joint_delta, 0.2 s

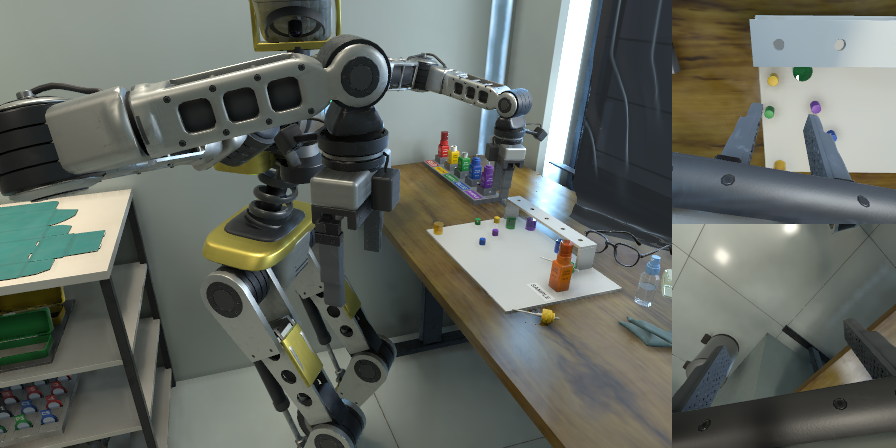R joints 33 101 -15 128 -71 99 -145, 282 -370 287, 0 0 -100, 0 100 0, 110. L joints 61 75 -71 109 82 -85 -123, 380 365 106, -3 -1 -100, 42 -91 0, 41. Torso joints 386. Base. Camera 451 -810 569, -36 82 -44, 92 38 -3

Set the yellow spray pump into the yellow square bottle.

R500499502499501502500500 L521398482489475474543500 B500500500
